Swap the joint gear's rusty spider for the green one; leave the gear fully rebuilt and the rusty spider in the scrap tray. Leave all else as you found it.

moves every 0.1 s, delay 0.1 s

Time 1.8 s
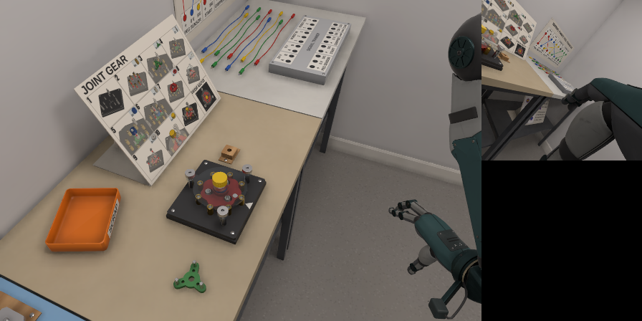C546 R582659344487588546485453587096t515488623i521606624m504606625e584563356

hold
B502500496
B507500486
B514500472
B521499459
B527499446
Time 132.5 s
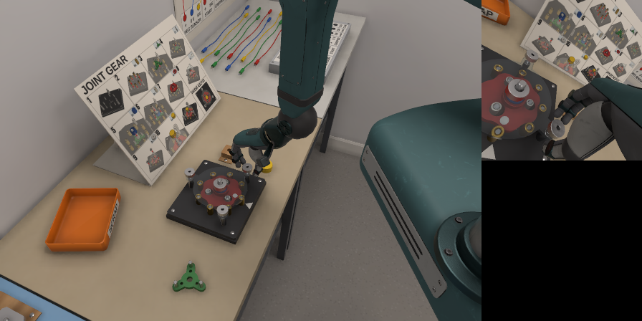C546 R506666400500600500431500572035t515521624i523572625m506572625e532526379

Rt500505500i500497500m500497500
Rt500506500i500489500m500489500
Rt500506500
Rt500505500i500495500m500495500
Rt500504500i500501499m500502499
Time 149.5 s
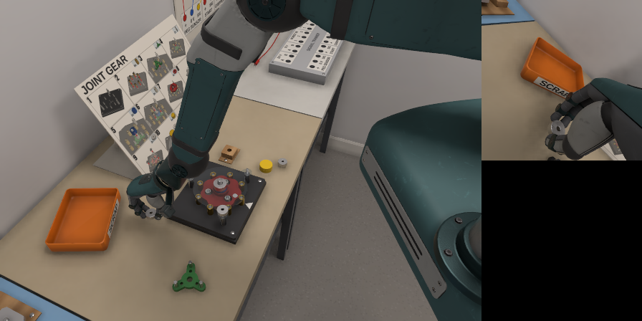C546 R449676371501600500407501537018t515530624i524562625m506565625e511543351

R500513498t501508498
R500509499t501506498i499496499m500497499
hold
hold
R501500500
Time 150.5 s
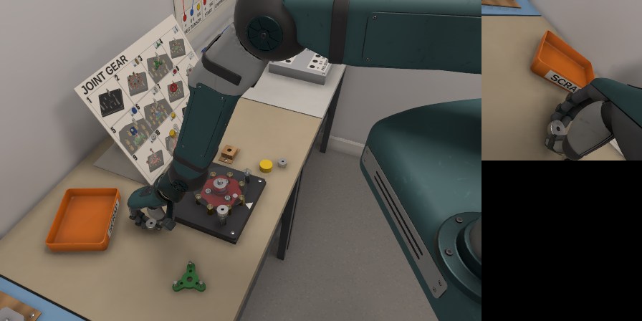C546 R448682370500600500407500536019t515529624i524563625m507565625e511549350

R500497500t500495500i500505500m500505500
R500491500t500493500i500509500m500507500
R501484500t500495500i500507500m500505500
R506474500i500504500
R514467500500501500500
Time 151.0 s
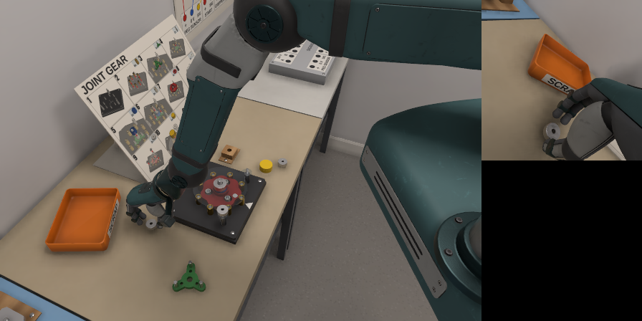C546 R449679370500600500407500536034t515522624i524572626m507572625e511546350

R526466499500502500500
R538469499500503499500
R545475499500503499500
R548480499500504499500
R550486499500504500500
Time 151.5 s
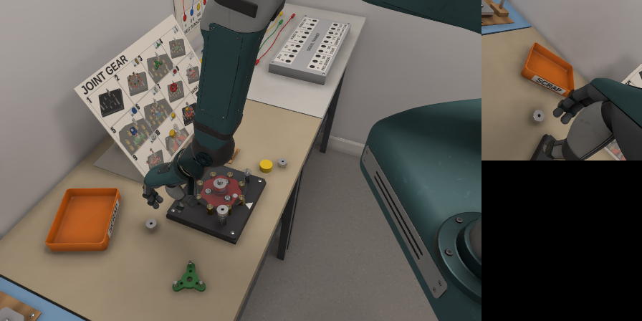C546 R463663369500600500408500539036t515522624i524573626m507573625e514525352

R551490499500505500500
R549498499499505499500
R543505499499504499500
R528513500500503499500
R512519501
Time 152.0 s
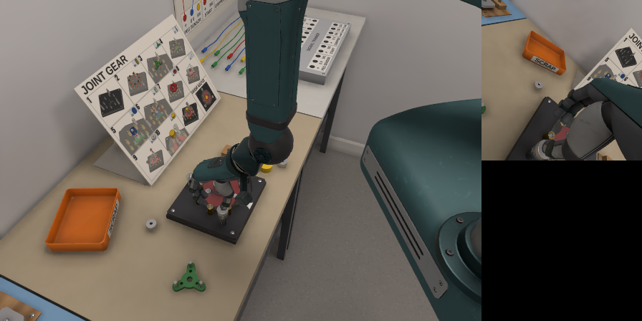C546 R488659368500600500412500547036t515522624i524573626m507573625e518518356

R503518501
R501514500
R501507500
hold
hold
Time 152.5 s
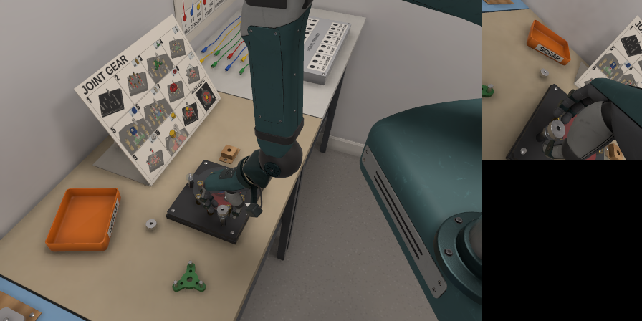C546 R491666368500600500412500548036t515522624i524573626m507573625e517526358

R500500500
Rt500506500i500493500m500495500
Rt500501500i500499500m500499500
Rt501506499i499497499m500498499
Rt500504500i500494500m500495500
Rt500503500i500495500m500496500
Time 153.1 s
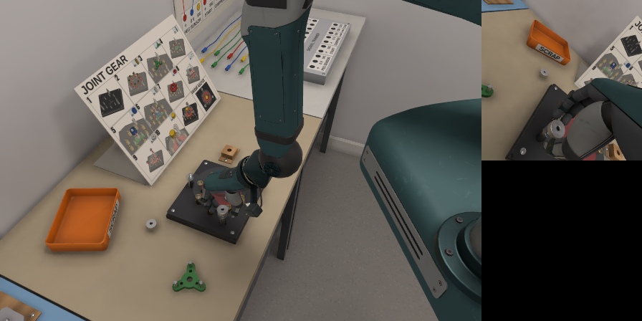C546 R491666368500600500412500548028t515526624i524569625m507570625e517526358

Rt500502501i500496500m500496501
Rt500502501i500496500m500496501
Rt500503500m500495500
Rt500502499i500499499m500499499
Rt500506498i499498499m500498498
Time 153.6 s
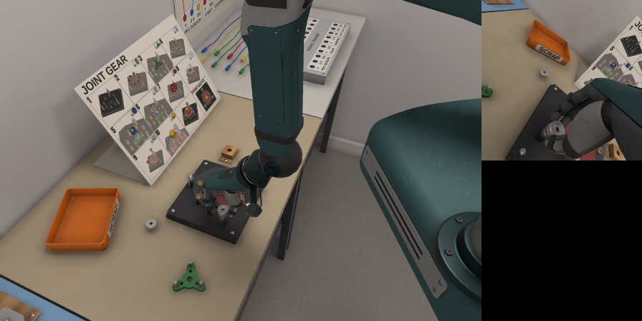C546 R491666368500600500412500548020t515528625i524563626m507564626e517525358

R501499500t501510497i499496498m499496498
R500497500t501511497i499495498m499495498
R500496500i499494498m500494498
R500496500
R500496500i499495499
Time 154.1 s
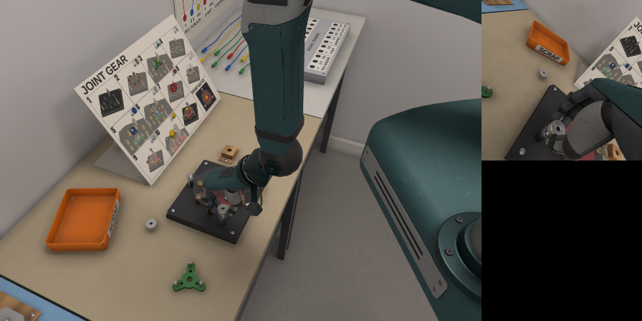C546 R491665368500600500412500548018t515530624i524563625m506564625e517525358

R500495500
R500494500
hold
hold
hold
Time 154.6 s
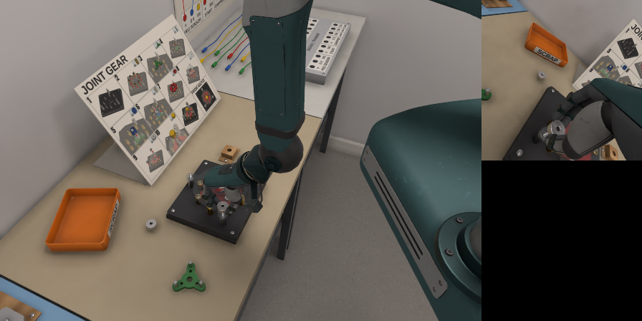C546 R491663368500600500412500548018t515530624i524563625m507564625e518522358

R505494496
R510489491500499500500
R511486482500497500500
R508488474500494500500
R496497471500493500500
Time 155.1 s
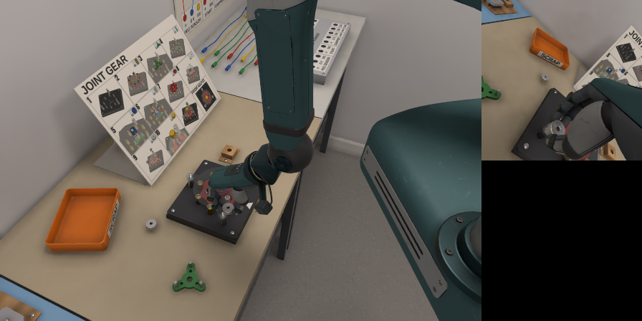C546 R495659363500600500411500545018t515530624i524563625m507564625e518519356

R484510474500492500500
R476527481500493500500
R472538489500495500500
R476540496
R482535500500499500500
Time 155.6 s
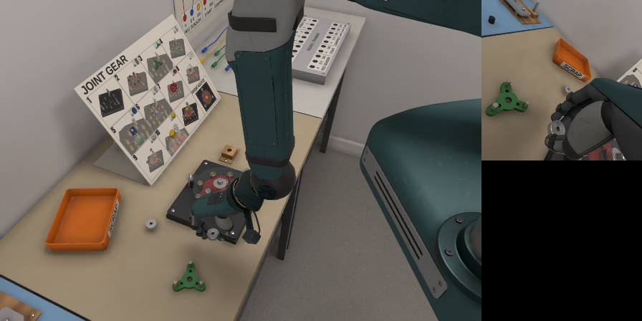C546 R485670353500600500406500534018t515530624i524563625m507564625e512527348

R490526501
R495518501
R498513500
R499509500
R500504500
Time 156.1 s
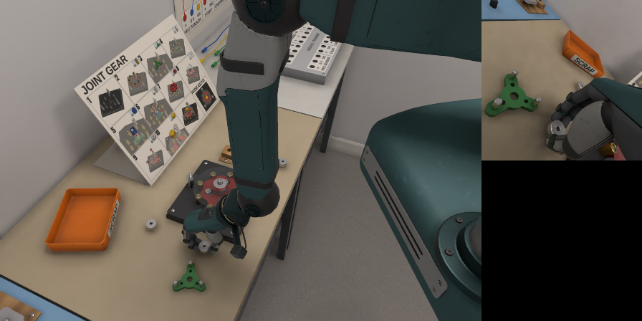C546 R481682354500600500406501534018t515530624i524563625m507564625e510540347

hold
hold
Rt500505499i500497499m500498499
R500499500t500501500i500499500m500499500
Rt500498500i500502500m500502500
R500497500t500496500i500505500m500504500
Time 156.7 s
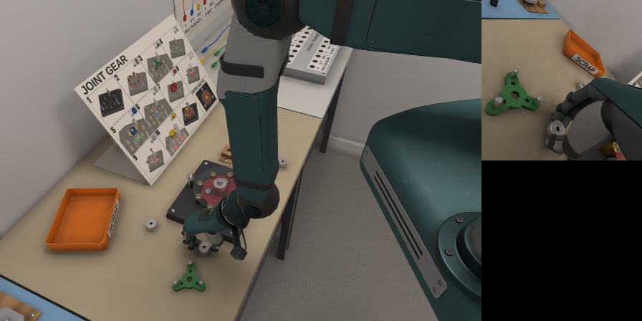C546 R481682354500600500406500534020t515529624i524563625m507565625e510541347

R500491500t500490500i500512500m500511500
R500483501t500490500i500512500m500511500
R502472504500501500500i500507500m500507500
R503463509500503500500
R505459520500505500500
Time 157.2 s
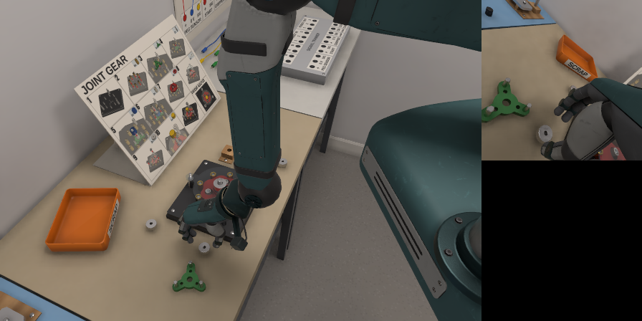C546 R481673355500600500406500535043t515518624i524576625m507577625e510534348

R507462531500508500500
R509469540500510500500
R511477545500511499500
R512486549500511499500
R512494550500511500500
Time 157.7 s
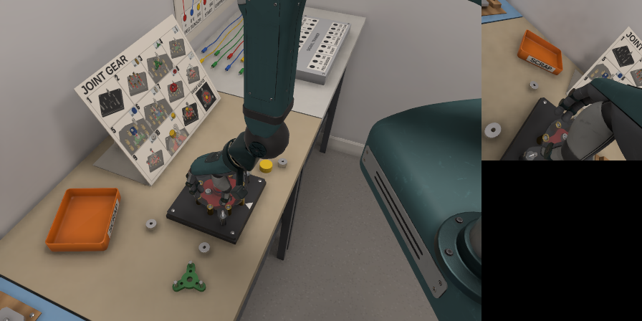C546 R485657373500600499413500549043t515518624i524576625m507577625e519517357

R510505541500509500500
R507515529500506500500
R504521515501503500500
R503523506
R502519502
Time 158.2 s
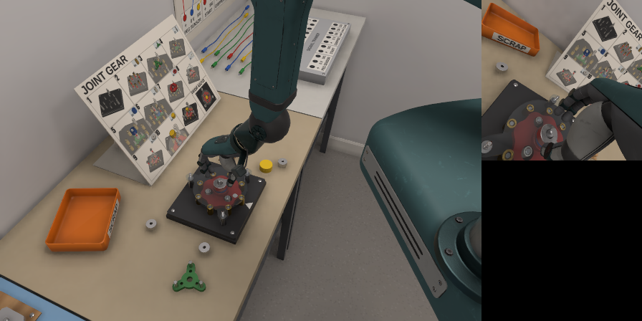C546 R489662388500600500419500559043t515518624i524576625m507577625e524521367

R501514501
R500507500
hold
R500500500
hold
Rt500506500i500494500m500494500
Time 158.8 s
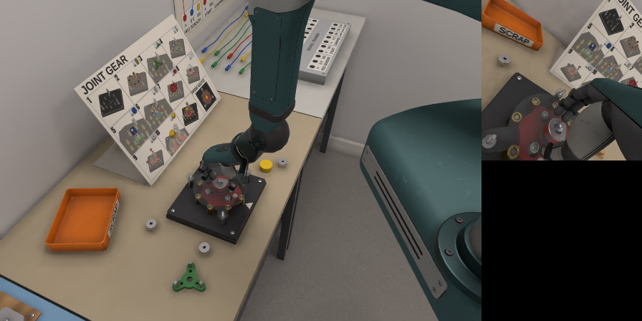C546 R489668388500600500419500559043t515518624i524576625m507577625e523527368

Rt500512500i500488500m500488500
Rt500502500i500498500m500498500
Rt500505499i499499499m500499499
Rt501507498i499499499m499498498
Rt501511498i499494499m499494499
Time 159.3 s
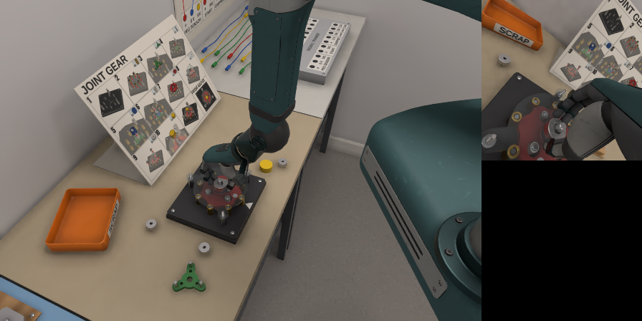C546 R489668388500600500419500559029t515525624i524569625m507570625e523527368

Rt501509498
Rm500495499
Rt500509498
R500499500
R500498500
R500496500i500495499m500495499
R500494500
R500489500
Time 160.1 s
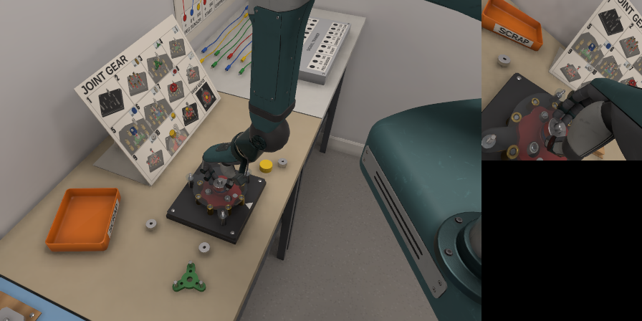C546 R489667388500600500419500559025t515528623i524568625m506569625e523527368

R500483500
R500475499
R496470496500499500500
R484476483500495500500
R472486470500491500500
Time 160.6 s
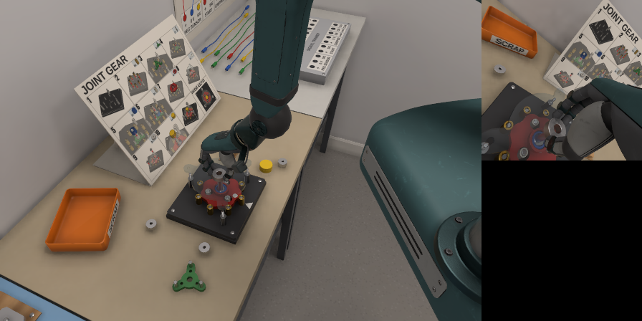C546 R489657388500600500419500559025t515528624i524567625m506568625e525517366

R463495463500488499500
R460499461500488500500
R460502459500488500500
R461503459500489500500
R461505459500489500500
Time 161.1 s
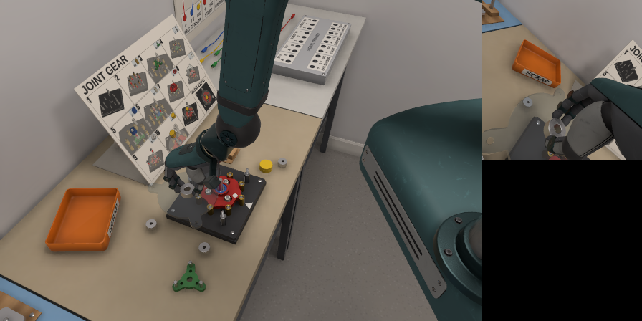C546 R470654370500600500409500542025t515528624i524567625m506568625e517515353

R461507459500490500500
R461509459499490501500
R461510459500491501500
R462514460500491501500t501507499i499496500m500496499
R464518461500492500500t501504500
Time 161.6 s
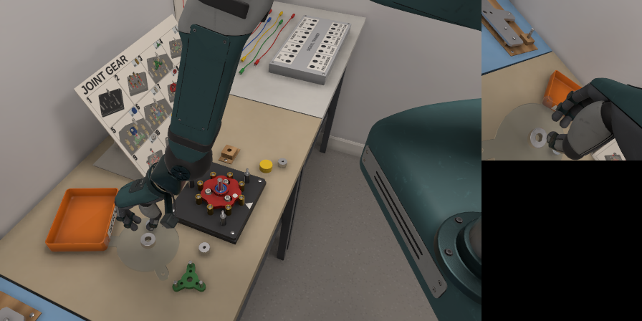C546 R450658350500600500403500524014t515535622i524563624m506564624e510523339

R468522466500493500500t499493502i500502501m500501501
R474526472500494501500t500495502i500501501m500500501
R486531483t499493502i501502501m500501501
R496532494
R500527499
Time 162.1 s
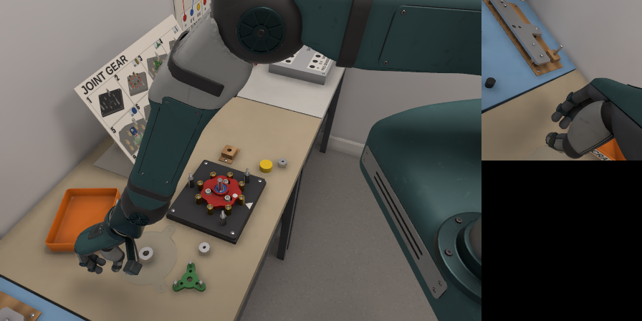C546 R435670335501600500401501512017t515532624i523564625m506563625e506540330

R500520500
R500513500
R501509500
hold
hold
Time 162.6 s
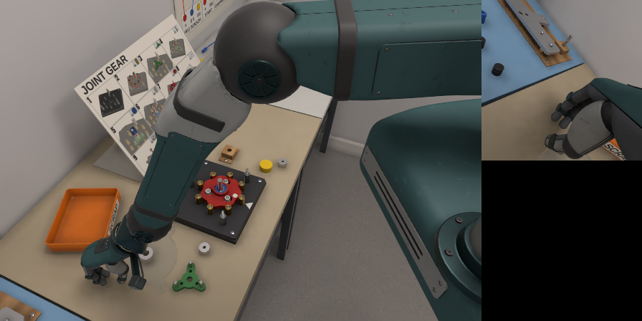C546 R434680335500600500401500513019t515530624i524564626m506564625e506551330

hold
R500500500
R500499501t500494500i500506500m500506500
R501491501t500487500i500512500m500513500
R504482504500501500500t500489500
R512474512500503500500
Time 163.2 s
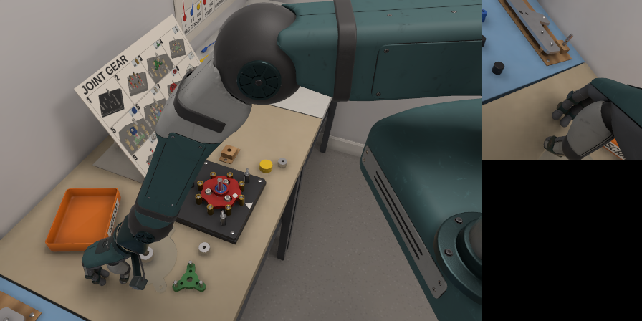C546 R435679335500600500401500513031t515524624i524570626m506570625e506549330

R522471522500505500500
R530472530500506500500
R534476534500507500500
R536480537500508500500
R537483538500509500500
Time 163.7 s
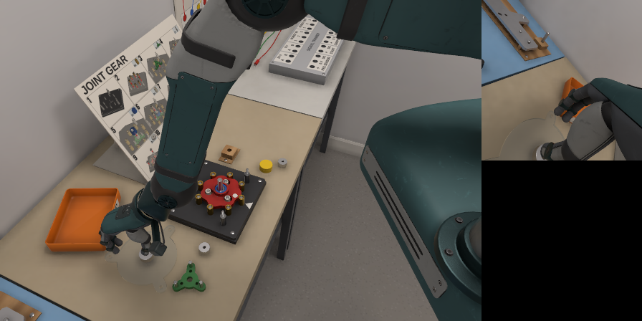C546 R446666346499600500402499521044t515518624i524576626m506577625e508532337

R538486539500510500500
R539488540500510500500
R539490540500510500500
R539492540500511500500
R539493541500511500500
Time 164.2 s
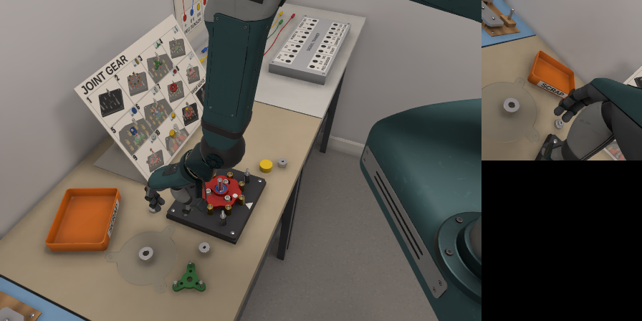C546 R466658366498600501408498538044t515518624i524576626m506577625e514521350

R540495541501512500500
R540499541501512500500
R538504538500511500500
R527516527500508500500
R514528515500504500500
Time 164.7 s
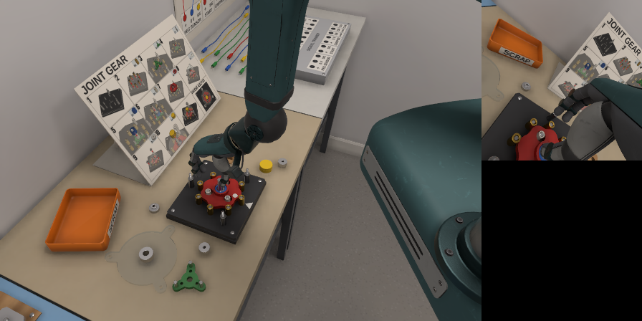C546 R487657385497600501418497557044t515518624i524576626m506577625e523518365

R505532507
R502529503
R501522501
R501515501500500500500
R501507500
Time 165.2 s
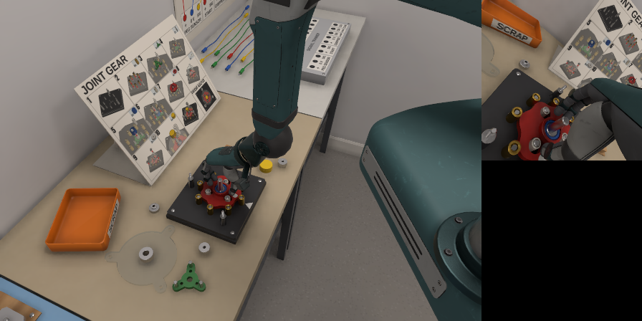C546 R490671389498600502420497560044t515518624i524576626m506577625e523531370

R500502500
hold
Rt501500500
hold
Rt501506500i500493500m500495500
Rt501503500i500498500m500499500
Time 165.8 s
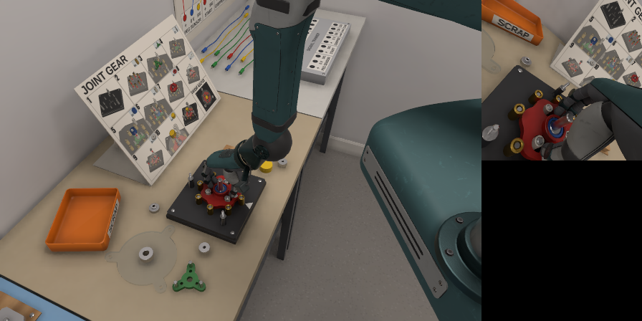C546 R490673389498600501420498560043t515518624i524576626m506577625e523533370

Rt501513498i499494499m500495499
Rt502522494i498490497m500492497
Rt503529491i498485496m500488496
R500499500t502524492
R500498500t502526492i499484496m500488497
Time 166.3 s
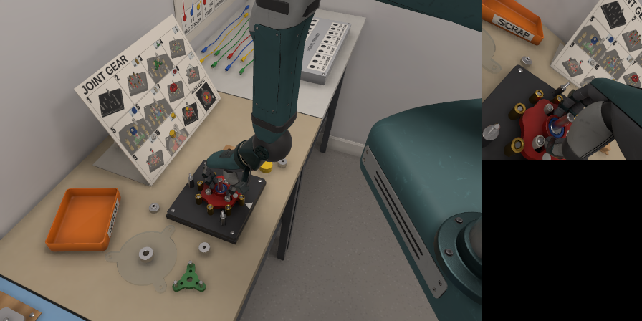C546 R490673389498600501420497560030t515526623i524572625m506571624e522533370

R500495500i498483496m500487497
R500493500t503526491
R500490500
R500487500
R501485500
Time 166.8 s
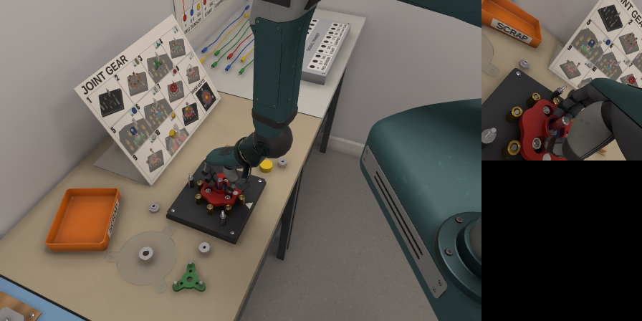C546 R490670389498600502420497560029t515526623i524571625m506571625e523531369

R500484500
R500490500
hold
hold
hold
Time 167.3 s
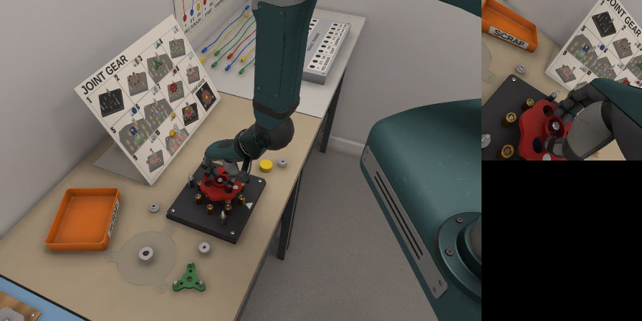C546 R490665389498600502420497560029t515526623i524571625m506570625e524525369

R501491500
R501481501
R500475504500501500500
R500475511500502500500
R500483527500504500500
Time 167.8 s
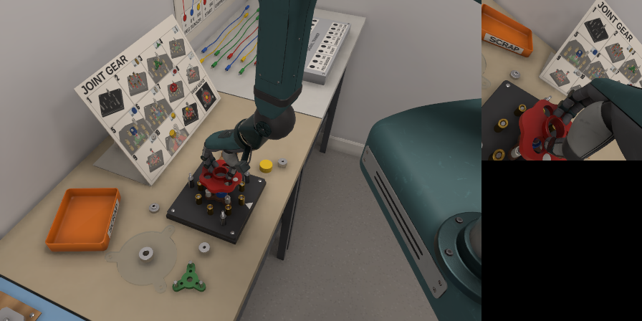C546 R490657390498600502421497561029t515526623i524571625m506570625e525519368

R499492543500507500500
R499500551500508500500
R500505553501508500500
R501507553501507499500
R501509552501507499500t504527491m500487495
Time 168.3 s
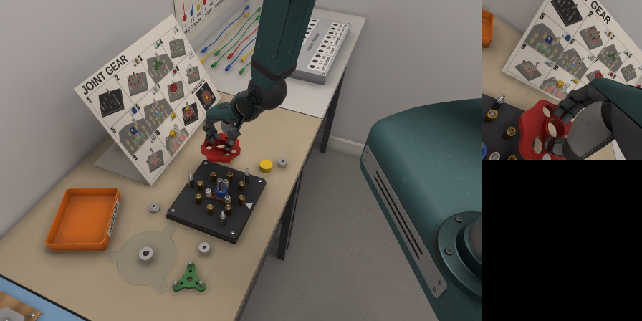C546 R490656413498600502429497570029t515526623i524571625m506570625e532519376

R501511552501506500500
R501513551501506500500
R501515550501506500500
R501518549501505500500
R500522547501505500500
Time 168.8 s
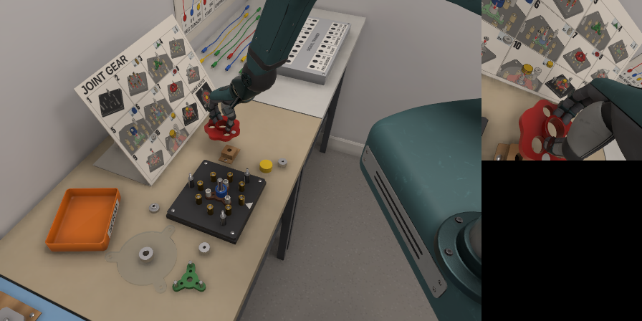C546 R490663440500600503437498578029t515526624i524571625m506570624e537532385

R500525544501504500500
R501525534501503500500
R501524523501502500500
R501520512
R501516505
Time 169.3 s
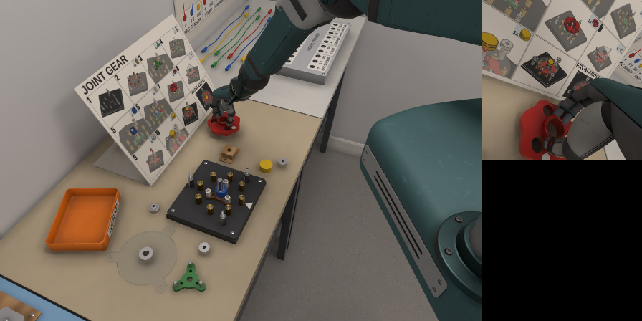C546 R491676458501600502441498581029t515526624i524571625m506570624e542554389

R500511501
R500508500
hold
hold
Rt503521494i499488497m499491497
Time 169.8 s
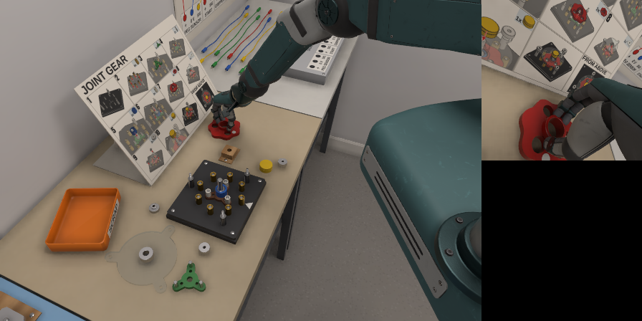C546 R491680458500600503441498581029t515526624i524571625m506570624e543562388

Rt501507498i500496499m500497499
R500499500t500499500i500501500m500501500
R500498500t500497500i499503500m501503500
R500491500t500497500i499503500m500503500
R500483498
R500475491500499500500t500497500i500501500m500501500
R500470481
